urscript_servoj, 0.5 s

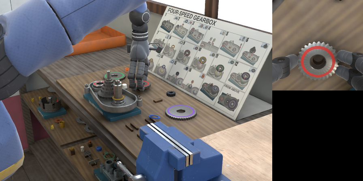R joints 115 24 -122 103 -64 17 -35, 762 -85 38, 0 0 -100, -93 -38 0, 68, tips 0 -46 172, 15 44 172, -15 44 173. Torso joints 549. Base. Camera -299 -922 597, 71 58 -40, 62 -78 -2
servoj([2.0068, 0.4113, -2.1237, 1.8035, -1.1250, 0.3008, -0.6091])
rq_move(142)
set_thumb([0.000, -0.046, 0.172])
set_index([0.015, 0.044, 0.172])
set_middle([-0.015, 0.044, 0.173])
set_torso([0.549])
set_base([0.000, 0.000, 0.0000])

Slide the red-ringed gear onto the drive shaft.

servoj([2.0557, 0.4282, -2.0976, 1.8361, -1.1634, 0.3336, -0.5893])
rq_move(172)
set_thumb([0.000, -0.032, 0.171])
set_index([0.015, 0.034, 0.172])
set_middle([-0.015, 0.034, 0.173])
set_base([0.000, 0.000, 0.0002])
